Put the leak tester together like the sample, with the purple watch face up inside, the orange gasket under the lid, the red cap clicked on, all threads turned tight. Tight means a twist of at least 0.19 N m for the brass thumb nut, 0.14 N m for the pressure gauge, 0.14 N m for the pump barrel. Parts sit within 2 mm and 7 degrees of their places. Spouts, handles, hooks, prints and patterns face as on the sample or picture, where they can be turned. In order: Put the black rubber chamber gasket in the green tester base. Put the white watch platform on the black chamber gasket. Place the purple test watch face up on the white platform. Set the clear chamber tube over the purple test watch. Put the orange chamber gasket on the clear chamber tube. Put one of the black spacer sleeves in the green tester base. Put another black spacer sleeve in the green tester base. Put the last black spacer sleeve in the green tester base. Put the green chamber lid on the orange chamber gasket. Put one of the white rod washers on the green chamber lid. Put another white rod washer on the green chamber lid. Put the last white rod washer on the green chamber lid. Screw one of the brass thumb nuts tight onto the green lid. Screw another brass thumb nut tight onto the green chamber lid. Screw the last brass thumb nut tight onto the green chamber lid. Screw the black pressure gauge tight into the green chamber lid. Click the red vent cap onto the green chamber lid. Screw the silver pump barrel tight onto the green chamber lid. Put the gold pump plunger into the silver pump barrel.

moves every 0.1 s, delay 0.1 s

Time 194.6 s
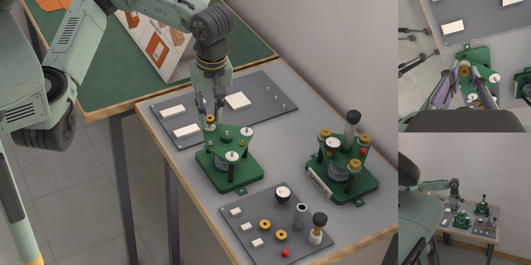C544 R508718494500600500597500523023e441673554

R500505500
R500505500
hold
hold
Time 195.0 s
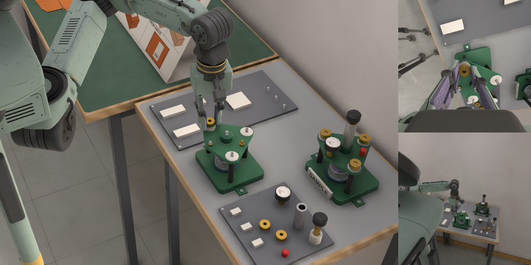C544 R508720494500600500597500523023e441673554

R500501500501522500500
R500501500501543500500
R500501500500551500500e508518504
R500501500499553500500e502506501
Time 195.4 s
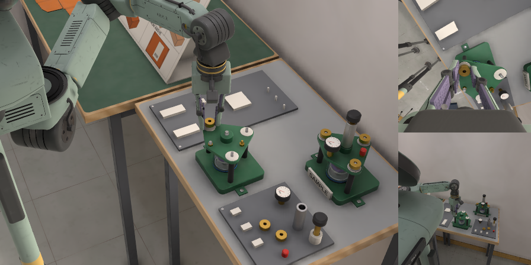C544 R508720494500600500598500482023e444679555

R500501500500552500500e499497499
R500501500500553500500e500500500
R499501500500552500500e500501500
R499501500500553500500e501502500
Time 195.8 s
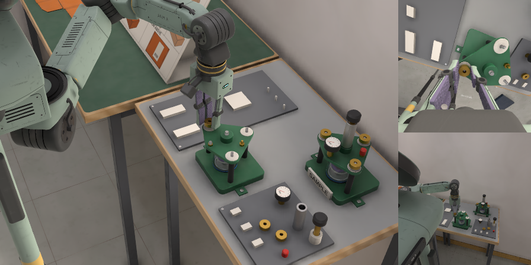C544 R508720494500600500557500418023e444679555

R499501500500552500500e499497499
R499501500500552500500e501502500
R499501501500551500500e500500500
R499501501500552500500e500500500
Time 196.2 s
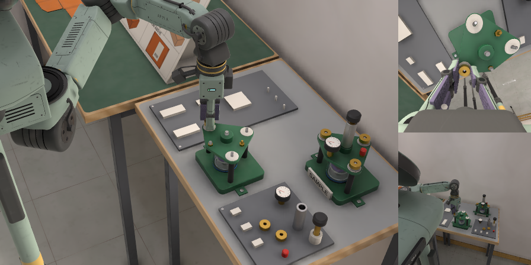C544 R508720494500600500474500404023e444679555

R499500501501553500500e499498500
R499500501501552500500e501502500
R499500501500552500500e499500500
R499500501500552500500e501502500
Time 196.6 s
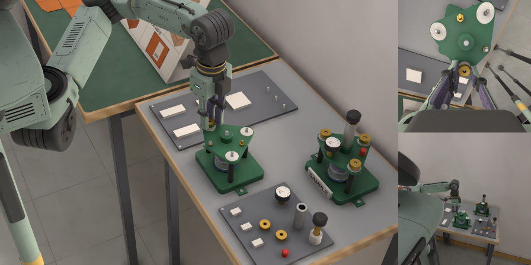C544 R508720494500600500418500443023e444679555

R499500501501552500500e500500500
R500500501501552500500e498497500
R500500501500552500500e499499500
R500500501500553500500e499499500
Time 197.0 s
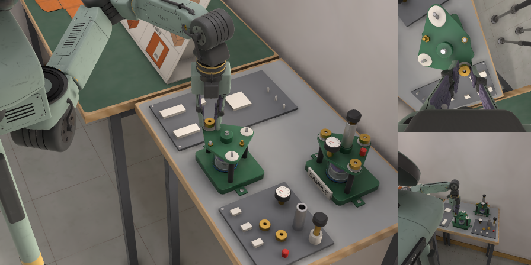C544 R508720494500600500404500527023e444679555

R500500501500551500500e501502500
R500500501500551500500e498498500
R500500501500552500500e500502501
R500500501500552500500e499499500
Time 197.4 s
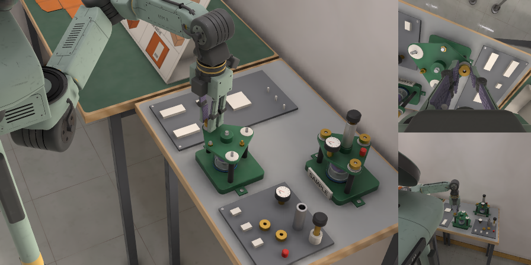C544 R508720494500600500442500582023e444679555

R500500501500552500500e500500500
R500500501500552499500e498498500
R500500501500553499500e503507501
R500500501500548500500
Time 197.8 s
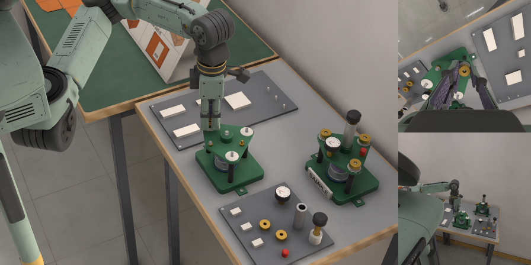C544 R508720494500600500526500597023e444680555

R500500501500530500500e507513501
R500500501500511500500
hold
hold
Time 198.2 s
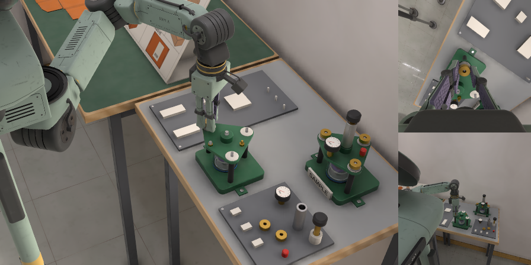C544 R508720494500600500552500586023e446684556

R500500501501498500510
R500500501501493500500
R500500501500475500500e494489499
R500500500500457500500e489480498
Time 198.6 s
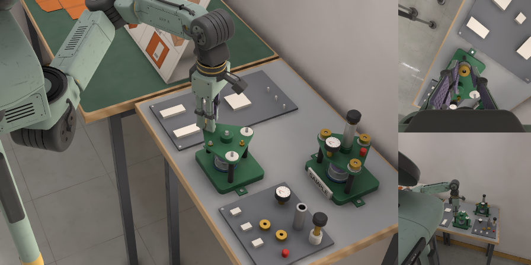C544 R508720494500600500537500593033e445682556

R500500500500448500500e488476496
R500500499500446500500e488474494
R500499500500446500500
R499500500500445500500e494491498
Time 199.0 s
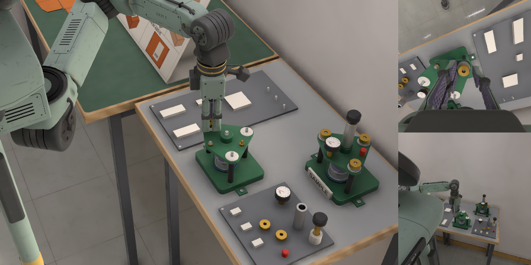C544 R508720494500600501460499591033e440671553

R499500500499447499500e499502501
R500500500500447500500e499500501
R500500499500447500500e501501500
R500500499500447500500e500500500
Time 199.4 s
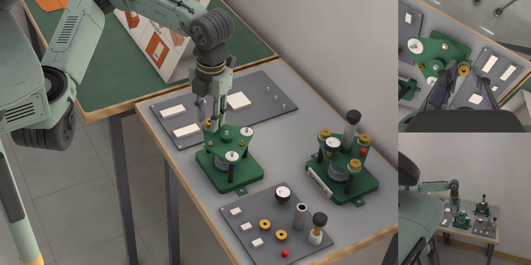C544 R507720494500600500406500535033e440671553

R500500500500446500500e500500500
R500500500500446500500e501501500
R500500500500446500500e500500500
R500500500500447500500e501501500
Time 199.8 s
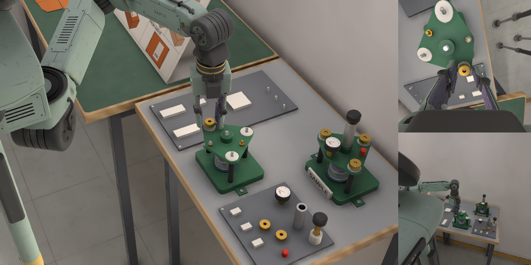C544 R508720494500600500406500465033e440671553

R500500500500447500500e500499500
R500500499500446500500e500500500
R500500500500446500500e501501500
R501500500500446500500e500499500
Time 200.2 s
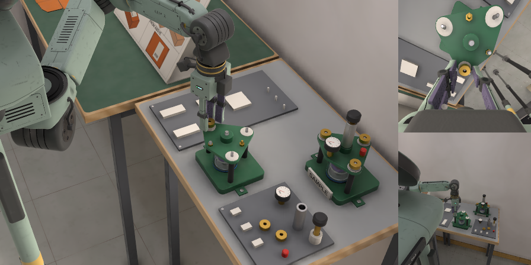C544 R507720494500600500460500408033e440671553

R501500500500445500500e501500500
R500500500500447500500e500500500
R500500500500447500500e500501500
R500500500500446500500e500502501
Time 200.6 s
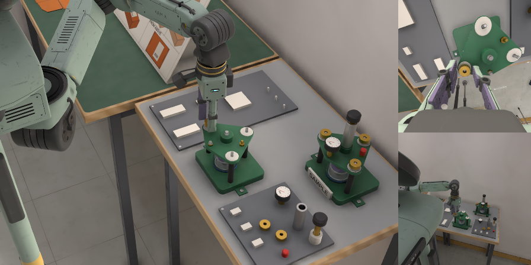C544 R508720494500600500548500412033e440671553

R500500500500447500500e499499500
R501500500500447500500e500501501
R500500500500446500500e500500500
R500500500500446500500e499501501
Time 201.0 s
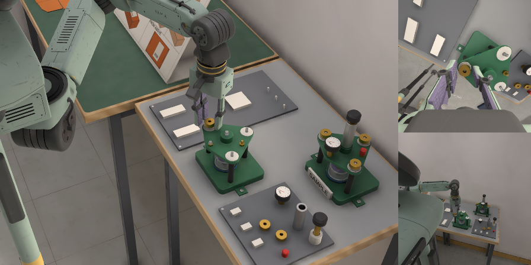C544 R508720494500600500596500473033e441671553

R500500500500446500500
R500500500500450500486
R500500501500468500500
R500500500500494499500
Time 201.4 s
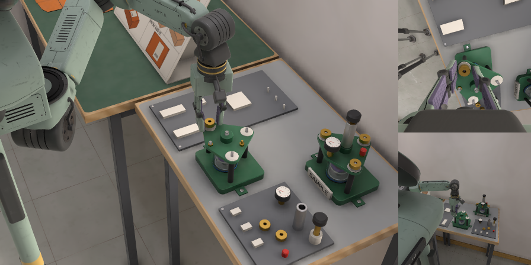C544 R508720494500600500593500537032e438666551

R500500500500523499500
R500500500500544500500
R500500500500553500500e511525508
R500500500500554500494
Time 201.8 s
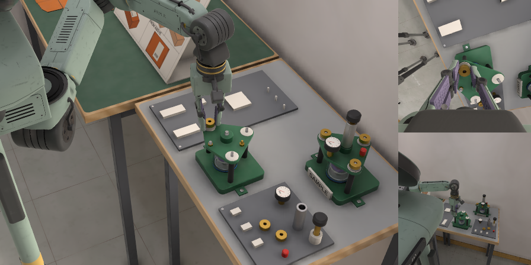C544 R508720494500600500599500487023e441674554

R500500500500554500500e511521504
R500500500500554500500e504508501
R500500500500555500500e503504500
R499500500500554500500e501501500
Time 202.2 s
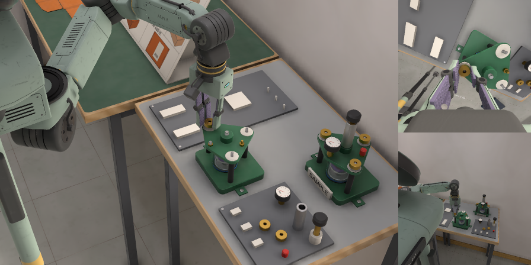C544 R508720494500600500567500426023e444679555

R499500500500555500500e499497499
R499500500500555500500e500499499
R499500500500554500500e499497499
R499500500501555500500e502502500
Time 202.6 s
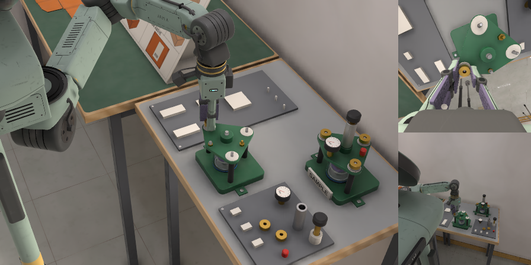C544 R508721494500600500491500400023e444679555

R499500500501554500500e500500500
R499500501500555500500e500501500
R499500501500554500500e499499500
R499500501501555500500e499497499
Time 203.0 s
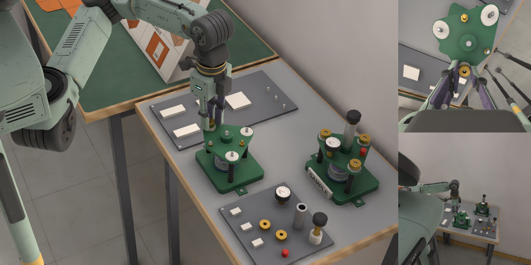C544 R508721494500600500421500438023e444679555

R499500501501554500500e500500500
R499500501500555500500e500501500
R499500501500555500500e501502500
R500500501501554500500e499496499
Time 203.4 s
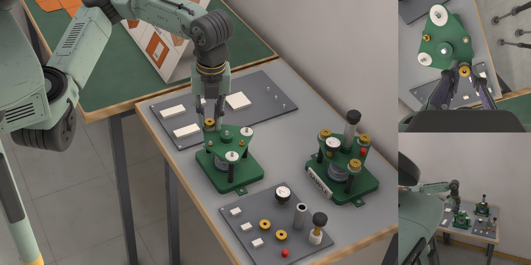C544 R508721494500600500403500524023e444680555

R500500501501555500500e502502500
R500500501500555500500e500501500
R500500501500555500500e500501500
R500500501500554500500e499498500
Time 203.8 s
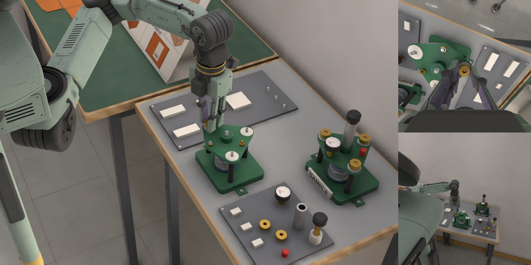C544 R508721494500600500443500582023e444680555

R500500501500554500500e498497500
R500500501500555500500e500500500
R500500501500554500500e505512502
R500500501500551500500
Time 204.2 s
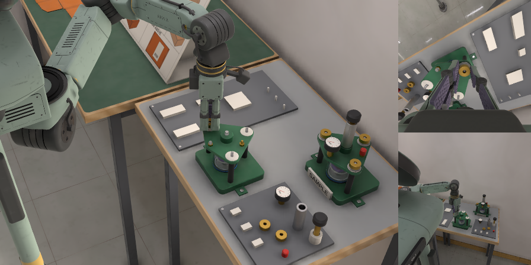C544 R508721494500600500530500596023e445681556

R500500500500532500500e507515502
R500500500500512500500
hold
hold
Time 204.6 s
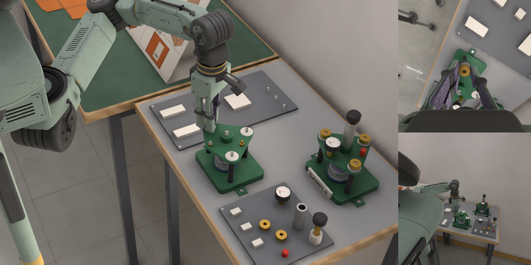C544 R508721494500600500556500583023e447685556

R500500501500499500510
R500500501500494500500
R500500500500476500500e494488499
R500500500500457500500
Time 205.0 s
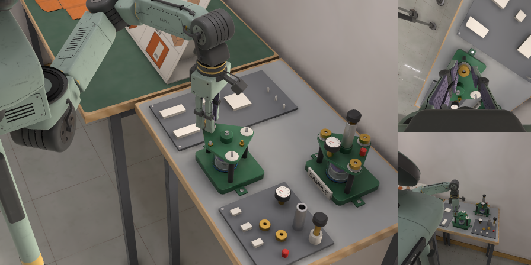C544 R508721494500600500534500594033e446683556

R500500500500448500500e488475496
R500500500500445500500
R500499500500446500500e488474493
R499500500500446500500e494487496
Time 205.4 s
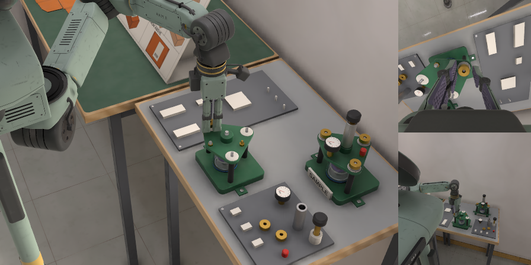C544 R508721494500600500463500593033e441672554

R500500500500447500500e498496499
R500500500500446500500e500500500
R500500500500446500500e501502501
R500500499500446500500e499499500
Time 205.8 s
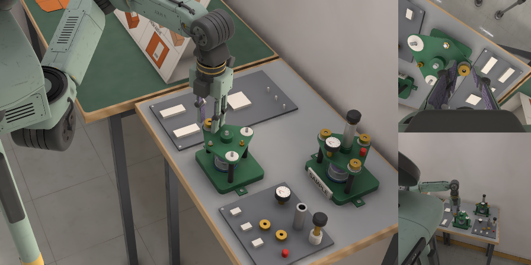C544 R508721494500600500408500538033e440672553

R500500499500446500500e499497499
R500500500500445500500e499499500
R500500500500445500500e501502501
R500500500500445500500e502504501
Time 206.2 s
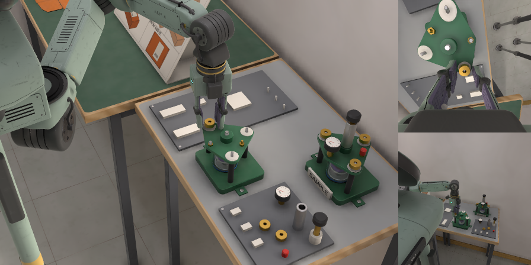C544 R508721494500600500409500460033e440671553

R500500500500445500500e500499499
R500500500500447500500e499497499
R500500500500447500500e500499500
R500500500500445500500e502502500
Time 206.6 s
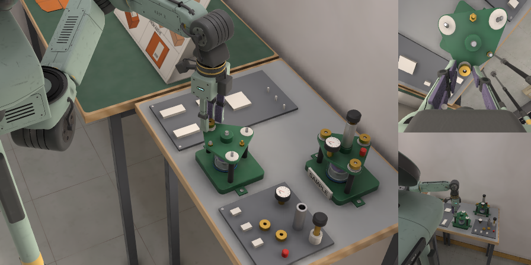C544 R508721494500600500466500406033e440671553

R500500500500445500500e502504501
R501500500500447500500e501499499
R501500500500445500500e499497499
R500500500500446500500e497495499
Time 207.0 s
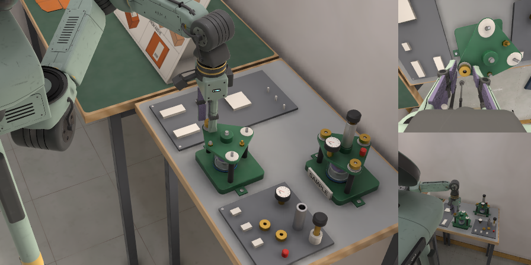C544 R508721494500600500546500411033e440671553

R500500500499446500500e498500501
R500500500500446500500e502506502
R500500500500445500500e500502501
R500500500500445500500e499498500
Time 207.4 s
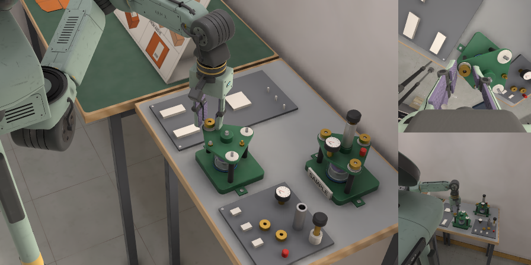C544 R508721494500600500598500482033e440671553

R500499500500446500500e497495499
R500500500500450500486
R500500501500470500500
R500500501500494500500
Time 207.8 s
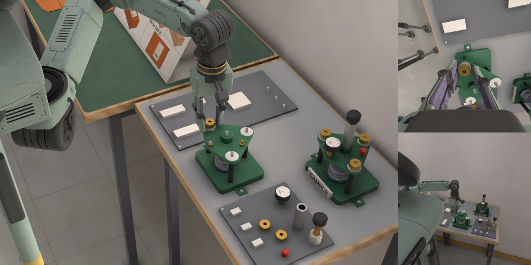C544 R508721494500600500593500538024e439667552

R500500500500522500500
R500500499500544500500
R500500499500553500500e512525507
R500500499500555500495
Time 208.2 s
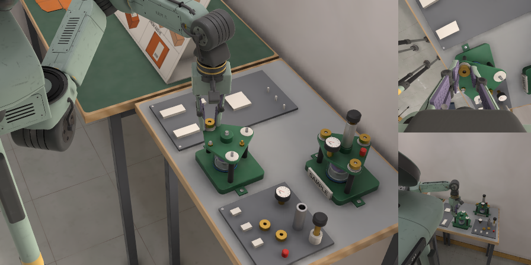C544 R508721494500600500599500485023e442675554

R500500499500554500500e507514503
R499500499499554500500e503507501
R499500499500555500500e500502501
R499500499500554500500e502503500
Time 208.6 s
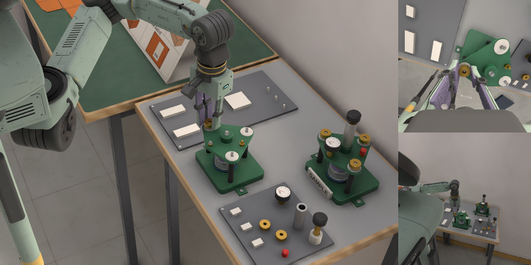C544 R508721494500600500558500418023e444679555

R499501500500555501500e499498500
R499501500500554501500e501502500
R498501500500554500500e499500500
R498501500500555500500e500501500
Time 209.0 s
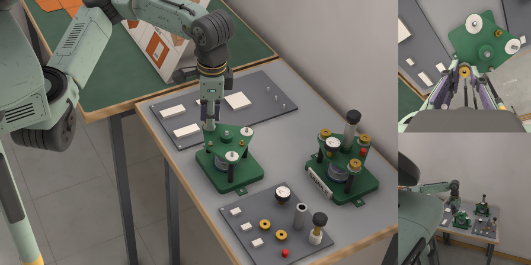C544 R508721494500600500480500402023e444680555

R498501501500554500500e499500500
R499501501501553501500e499496499
R499501501501554501500e500499500
R499501501500554500500e500501500
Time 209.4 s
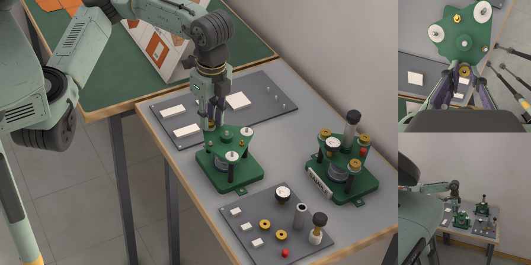C544 R508721494500600500415500447023e444679555

R499501501500555500500e500503501
R499501502501554500500e498498500
R500501502501554500500e499498500
R500501502500554500500e498498500
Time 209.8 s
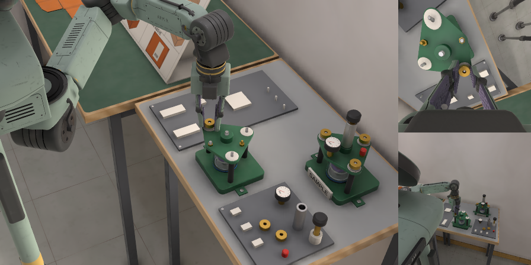C544 R508721494500600500406500535023e444679555

R500501502500555500500e500503501
R500501501501555500500e500500500
R500501501501553500500e499496499
R500501501500554500500e500501500
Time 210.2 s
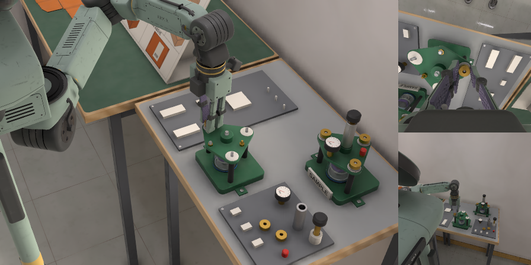C544 R507721494500600500452500588023e444679555

R500501501500555500500e500501500
R501501501500555500500e502503500
R501501501500553500500e506513502
R501501500500551500500
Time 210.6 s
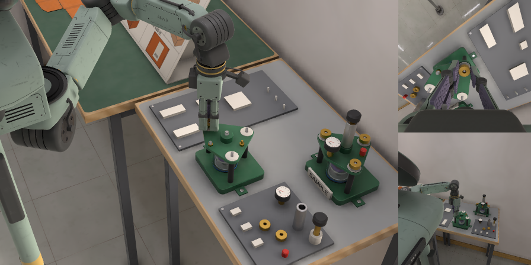C544 R508721494500600500531500595023e445682556

R500501500500533500500
hold
hold
hold
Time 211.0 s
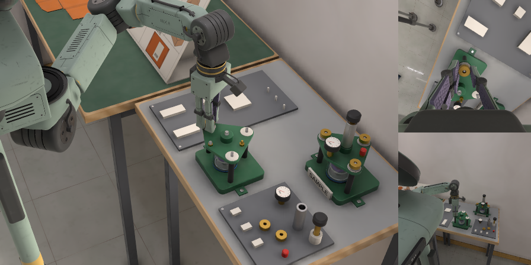C544 R508721494500600500557500582023e447686556

R500501500500499500510e498496500
R500501500500494500500
R500500500500475500500
R500500500500456500500e490481498
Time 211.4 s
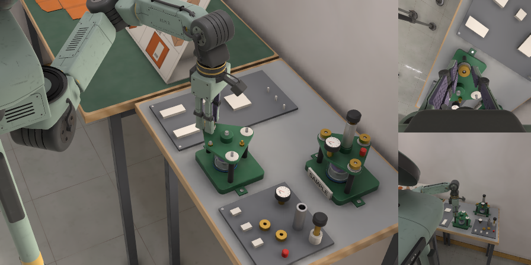C544 R508721494500600500534500594033e446684556

R500499500500448500500
R500499500500447500500e488474495
R500500500500446500500
R499500500500445500500e491483496
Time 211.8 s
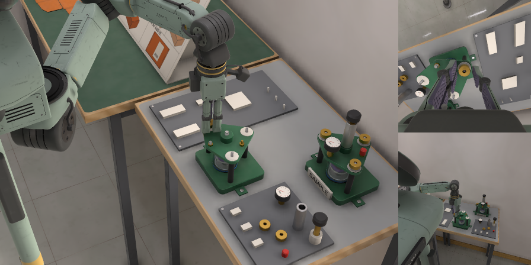C544 R508721494500600500466500594033e441673554

R499500500500445500500e495490497
R500500500500446500500e499499500
R500500500500446500500e500500500
R500500500500447500500e500500500
